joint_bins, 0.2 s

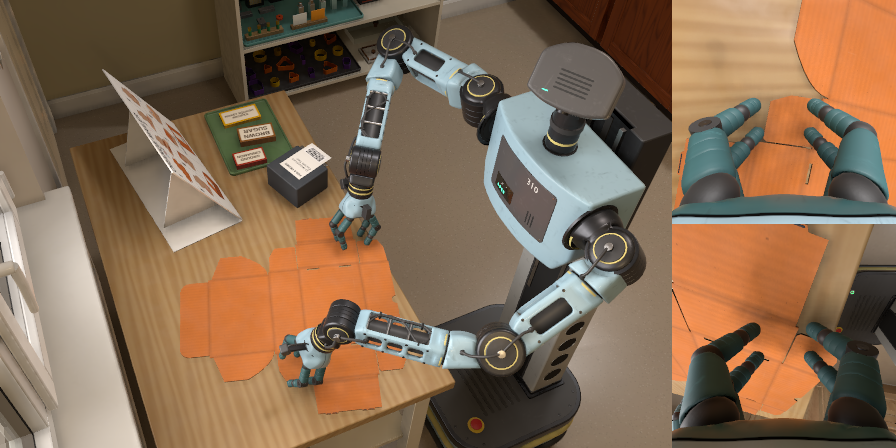R joints 74 80 -102 130 66 -54 -125, 375 -245 25, 21 20 -96, -98 1 -21, 46, tips 19 -32 131, 19 31 131, -19 32 131, -19 -32 131. L joints 56 9 -57 60 42 -67 127, 641 31 28, 40 -21 -89, -10 -98 19, 47, tips 19 32 131, 19 -32 131, -19 -31 131, -19 32 131. Torso joints 664. Base. Camera 900 776 1477, -27 -57 -77, -91 41 1

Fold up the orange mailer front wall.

128 128 128 128 128 128 128 110 128 128 128 128 128 128 128 128 128 128 128 128 128 128 128 128 128 128 128 109 128 128 128 128 128 128 128 128 128 128 128 128 128 128 128 128
